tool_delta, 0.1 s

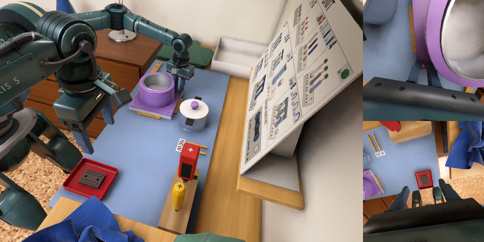R -151 361 307, 1 100 0, -27 0 -96, 76. L 29 597 793, -1 100 0, -87 -1 50, 20. Base. Camera 654, 5 71 70, 100 -7 0

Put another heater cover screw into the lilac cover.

R500500500500500500500 L500501498500500500500 B500500500
